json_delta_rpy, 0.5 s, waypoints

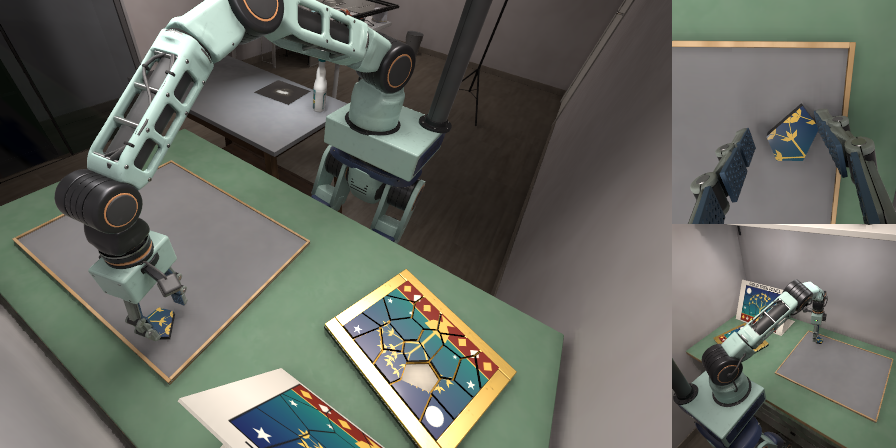R 660 -55 59, 0 1 -100, 96 29 0, 66. Base. Camera 754 327 628, -62 -33 -71, -56 82 11

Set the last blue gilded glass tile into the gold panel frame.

{"arm": {"position": {"x": 9.6, "y": -17.3, "z": -4.1}, "rotation": {"roll": -0.5, "pitch": -0.1, "yaw": 4.3}}, "base": {"forward": -0.1, "left": 0.2, "turn_left": 0.0}}
